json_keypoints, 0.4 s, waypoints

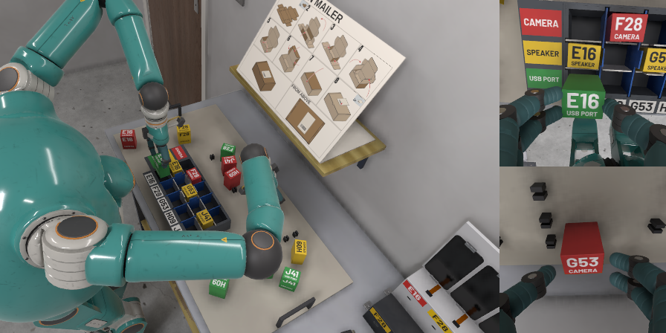R 575 -123 87, 41 2 -91, -5 100 0, 57, tips 0 -37 145, 12 36 147, -12 36 146. L 309 112 141, -1 1 -100, 0 -100 -1, 40, tips 0 29 145, 12 -28 146, -12 -28 147. Base. Camera 92 -623 990, 40 52 -76, 85 -51 10
{"right": {"points": [525.2, -125.6, 196.3, 576.4, -161.2, 86.9, 572.7, -84.8, 87.0], "thumb": [0.0, -37.4, 145.2], "index": [11.5, 36.0, 146.5], "middle": [-11.5, 36.4, 146.3]}, "left": {"points": [310.5, 111.2, 261.5, 309.2, 82.3, 141.3, 309.0, 141.8, 141.7], "thumb": [0.0, 28.7, 145.1], "index": [11.5, -28.0, 146.5], "middle": [-11.5, -27.9, 146.6]}, "base": [0.0, 0.0, 0.000]}

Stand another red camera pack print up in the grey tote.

{"right": {"points": [525.2, -125.1, 184.0, 576.1, -153.8, 74.5, 572.6, -90.7, 74.6], "thumb": [0.0, -29.8, 145.3], "index": [11.5, 28.6, 146.6], "middle": [-11.5, 29.0, 146.3]}, "left": {"points": [309.7, 113.2, 218.0, 309.7, 90.3, 98.1, 310.2, 135.4, 98.0], "thumb": [0.0, 16.1, 141.7], "index": [11.5, -18.1, 144.4], "middle": [-11.5, -18.5, 144.8]}, "base": [0.4, 0.6, 0.000]}
